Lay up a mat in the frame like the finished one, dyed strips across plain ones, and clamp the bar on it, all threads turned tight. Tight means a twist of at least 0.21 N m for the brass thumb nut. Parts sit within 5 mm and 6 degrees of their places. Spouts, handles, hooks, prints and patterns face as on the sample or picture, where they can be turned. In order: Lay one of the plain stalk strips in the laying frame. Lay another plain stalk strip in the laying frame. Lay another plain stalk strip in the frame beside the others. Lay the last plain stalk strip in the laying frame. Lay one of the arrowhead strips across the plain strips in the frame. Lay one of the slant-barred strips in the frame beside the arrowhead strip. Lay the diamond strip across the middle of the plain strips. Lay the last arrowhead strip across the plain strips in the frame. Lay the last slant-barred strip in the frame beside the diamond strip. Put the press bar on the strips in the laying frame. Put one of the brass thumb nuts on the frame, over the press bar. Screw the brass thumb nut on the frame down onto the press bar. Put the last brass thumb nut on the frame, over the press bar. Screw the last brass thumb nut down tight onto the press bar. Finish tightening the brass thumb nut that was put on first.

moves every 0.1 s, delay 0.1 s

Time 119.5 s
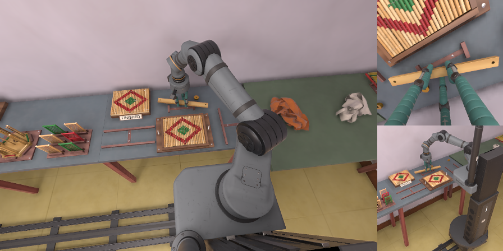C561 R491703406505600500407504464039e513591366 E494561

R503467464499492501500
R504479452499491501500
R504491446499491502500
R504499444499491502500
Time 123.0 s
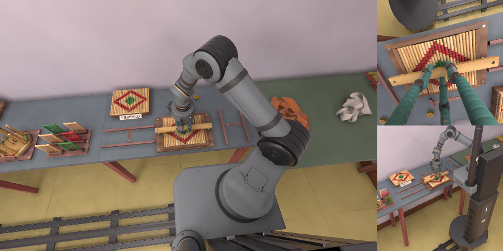C561 R494701360500600499420499440039e516577343 E494561

R500505500
R500504500
R500505500
R500505500
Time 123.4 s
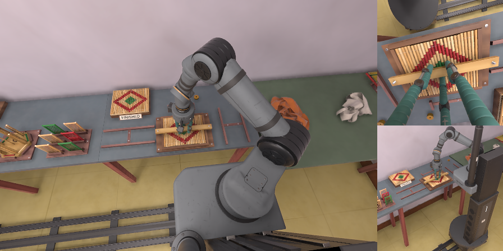C561 R494704360500600499420499440039e515578343 E494561

R500503500
hold
hold
R500501500500500500510
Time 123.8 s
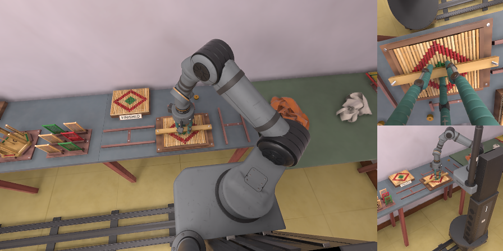C561 R494705361500600499420499441039e515579343 E494561

R500501500500500500506
hold
hold
R500497500
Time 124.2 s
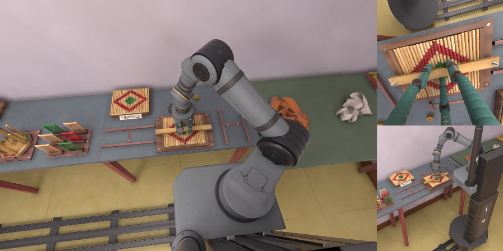C561 R494705360500600499420499441045e515579343 E494561

R500492500
R501485504
R503479511
R506480522500500500495
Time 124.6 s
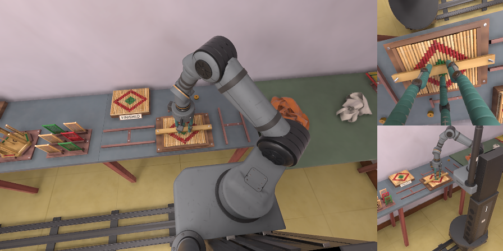C561 R495699363500600499420499441045e517575343 E494561

R510486536
R513493545
R515497549
R514500549
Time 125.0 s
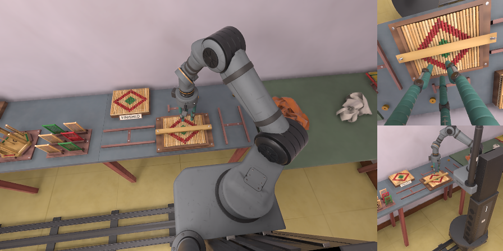C561 R500695380500600498420499441040e523575352 E494561

R514500550
R514501549
R514500550
R514502550502500500500
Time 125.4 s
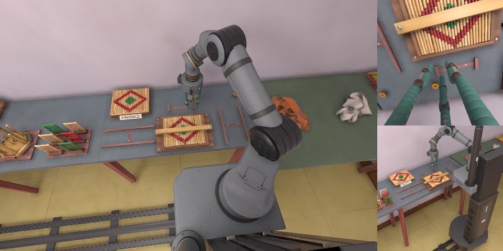C561 R506695401500600498420499441040e526582364 E494561

R514504549
R512510541
R509516532
R506519520
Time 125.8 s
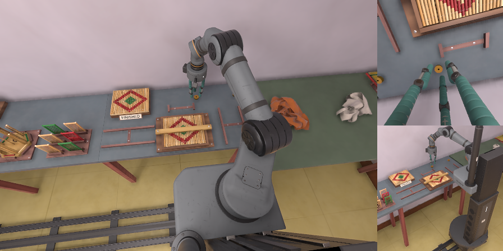C561 R511699419500600499420499441040e528592374 E494561

R503516509
R500510502
R499504500
hold
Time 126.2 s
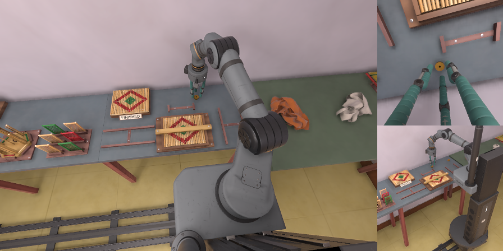C561 R511704421500600499420500441040e528597376 E494561

hold
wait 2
R501503500
R501507501e502508500
R501511501
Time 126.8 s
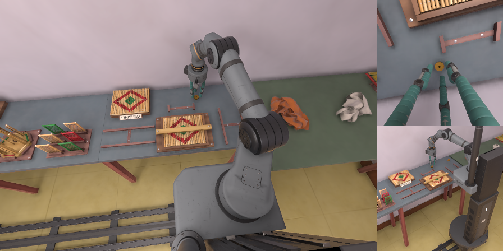C561 R512705421500600500419500441040e528598376 E494561

R501514500500499500500
R501514500
R500511501
R500507501
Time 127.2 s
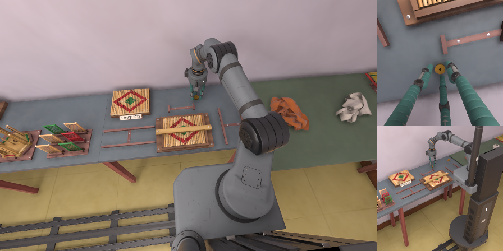C561 R512711422500600499420500440040e528603376 E494561

R500504500
hold
hold
R500500500
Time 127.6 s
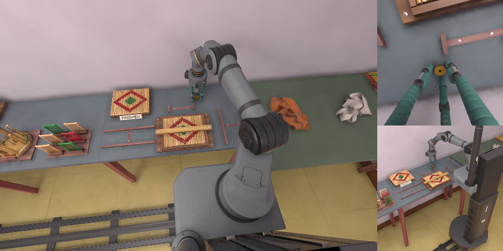C561 R512712422500600500420500440040e528604377 E494561

R500500500500500500483
hold
hold
hold
hold
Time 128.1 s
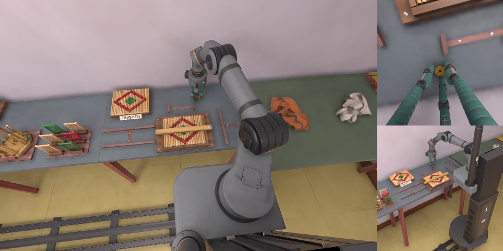C561 R512712422500600500420500440029e528604377 E494561

hold
hold
hold
R500494500
R500487500
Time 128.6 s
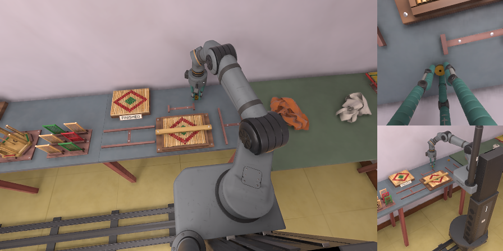C561 R512712422500600500420500440028e528603376 E494561

R500477500500499500500
R499468498500497500500
R494460493500492500500
R487459484499487500500
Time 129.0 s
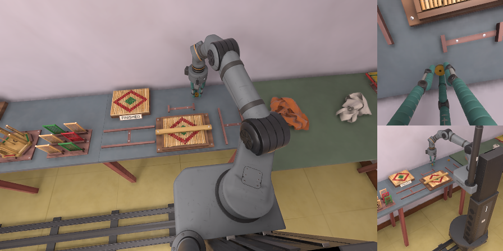C561 R512701421500600500422500437028e528593373 E494561

R478469474499484500500
R471482465499483500500
R467493461499482499500
R467498460499481500500e483488478
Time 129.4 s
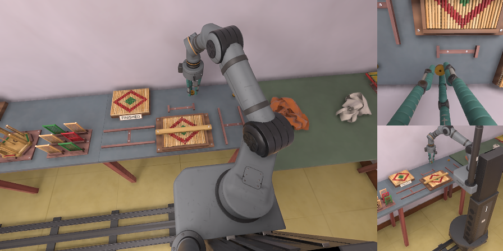C561 R502690409500600500439500421028e523581365 E494561

R467500460499481500500e482492479
R467500459499482500500e481492478
R466500460499482500500
R466500460499482500500
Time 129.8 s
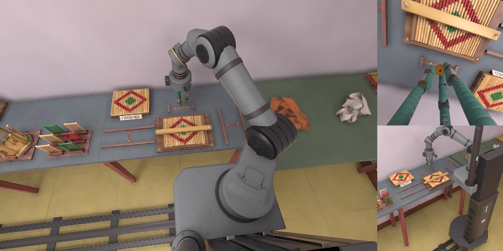C561 R487690392500600500464500407028e514578355 E494561

R467500460500482500500
R467500459500482500500
R467499460499482500500
R468500462499483500500
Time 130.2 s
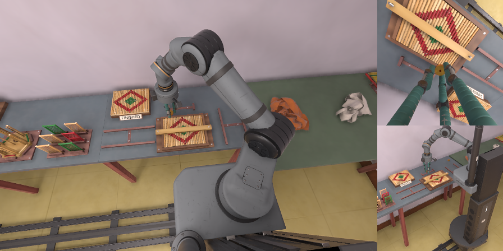C561 R473690374500600500490500400028e505576346 E494561

R472500467499487500500
R476499472499490501500
R483499479
R490500487500498500500
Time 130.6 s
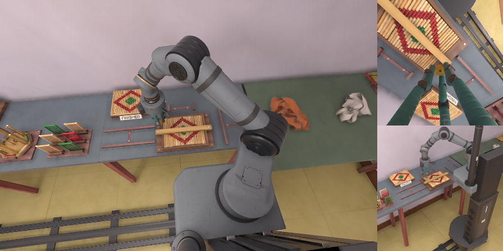C561 R461690361500600499509499400028e498575339 E494561

R495500494
hold
hold
hold
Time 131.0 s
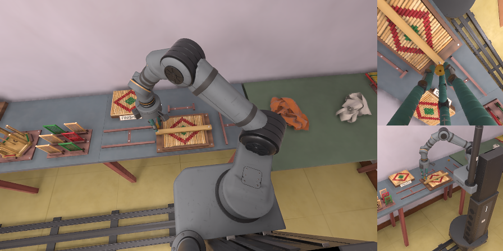C561 R459690358501600499510499400028e497575338 E494561

hold
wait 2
R500502500
R500505500
R500510501
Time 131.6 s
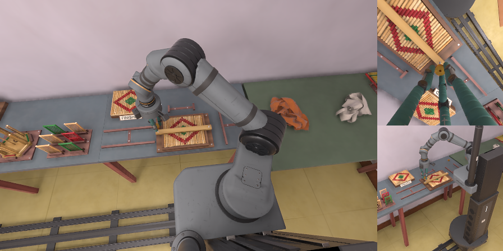C561 R459690358501600499510499400028e496576338 E494561

R501514501
R501515501501500501500
R500513500
R501509499
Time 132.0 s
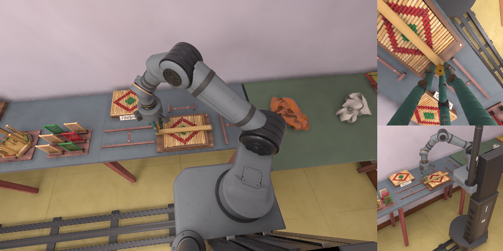C561 R460696359500600500510500400028e495580339 E494561

R500506500
hold
hold
hold
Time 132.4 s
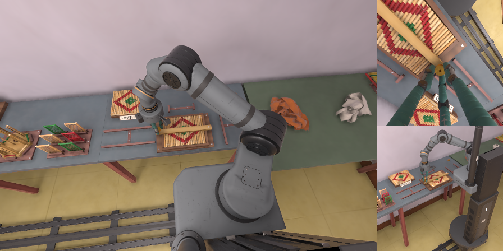C561 R460698359500600500510500400028e495581339 E494561

R500500500
R500502500
R500504500
R499505500
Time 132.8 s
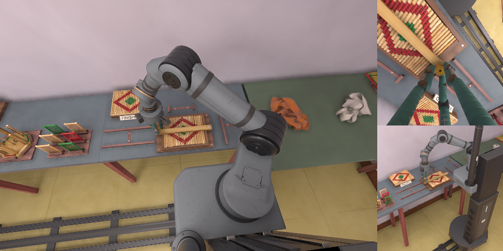C561 R460699359500600500510500400028e494581340 E494561

R499505500
R500506500
R500505500
R501503500
